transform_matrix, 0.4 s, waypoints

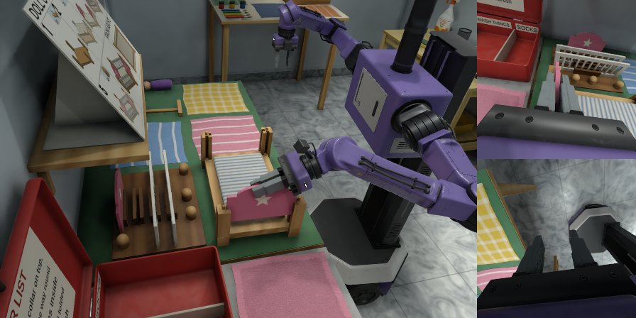R 350 -370 142, 0 0 -100, -100 -9 0, 43. L 584 416 187, 91 8 -41, 9 -100 0, 11. Base. Camera 734 1033 793, -12 -76 -63, -99 12 5
right matrix: 0.086 -0.996 -0.001 0.350 -0.996 -0.086 -0.002 -0.370 0.001 0.001 -1.000 0.142; gripper: 0.043
left matrix: 0.406 0.086 0.910 0.584 0.037 -0.996 0.078 0.416 0.913 0.002 -0.408 0.187; gripper: 0.011
base: 0.000 0.000 0.000

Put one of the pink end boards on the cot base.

right matrix: 0.086 -0.996 -0.001 0.350 -0.996 -0.086 -0.001 -0.370 0.001 0.001 -1.000 0.142
left matrix: 0.407 0.084 0.909 0.584 0.037 -0.996 0.075 0.416 0.913 0.003 -0.409 0.175; gripper: 0.000
